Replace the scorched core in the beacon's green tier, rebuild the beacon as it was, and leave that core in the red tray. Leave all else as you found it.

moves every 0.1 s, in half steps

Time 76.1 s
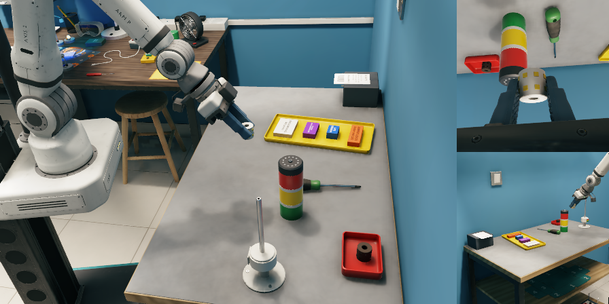C535 R498637463563577486522500598029e396526485

R504472380500524500500
R504470380498522500500
R504470382498522498500
R504470382500522498500
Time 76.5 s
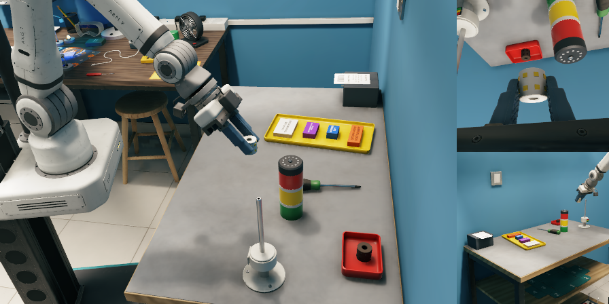C535 R499631438559577475538500592029e397527481

R504472382500520500500
R505472384498520500500
R504476393498518500500
R503482405500516500500
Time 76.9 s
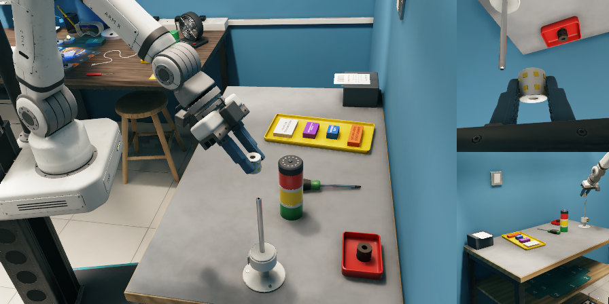C535 R501625415555577467551500586029e401529474

R503498429500512500500
R502516457
R502524482498502500500
R501520494
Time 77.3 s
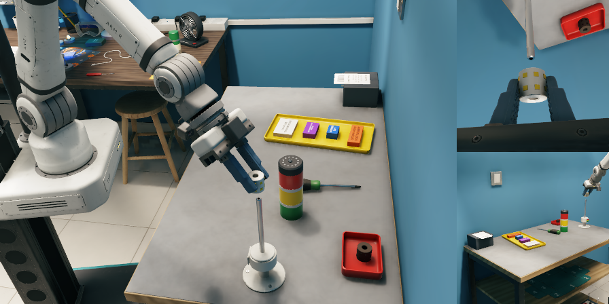C535 R501628404553577464556500583029e405531469

R500514500
hold
hold
hold
R500500500
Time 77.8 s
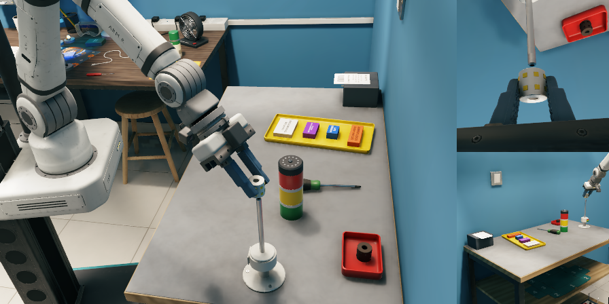C535 R501629404553577464556500583029e406532468

R500504500
R500508502
R500510502
R500510502
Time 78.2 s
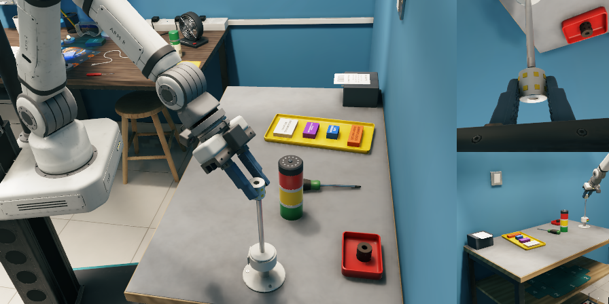C535 R501631404553577464556500583029e407532468

R500510500
R500510500502500500500
R500508500
R500508500
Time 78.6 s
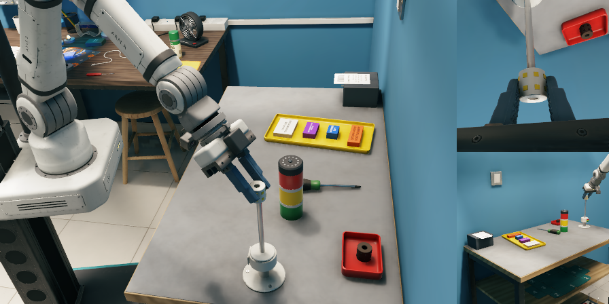C535 R501633404553577464556500583029e408533467

R500510500
hold
R500500500500500500500
hold
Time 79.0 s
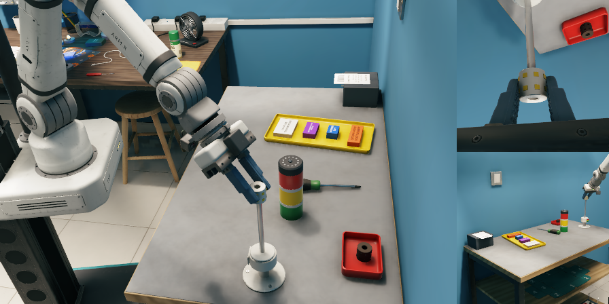C535 R502633404554576464556500583029e408533467

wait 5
R498500502
R499500504502500502500
hold
R499504504
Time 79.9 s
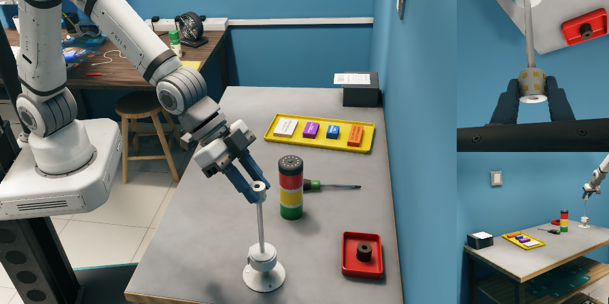C535 R501633404554577464556500583029e408533467

R499508504
R499510504
hold
R500500500500500500500
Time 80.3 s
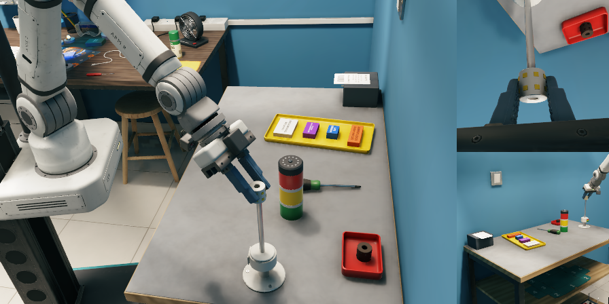C535 R501633404554576464556500583029e408533467

R500500502
R500500502502500502500
hold
hold
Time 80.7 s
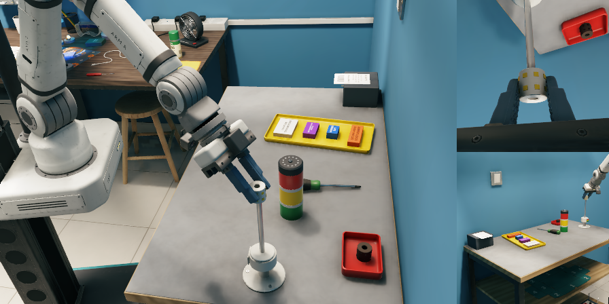C535 R502633404554576464556500583029e408533467

hold
R499500504
R499502504
R499504504
hold
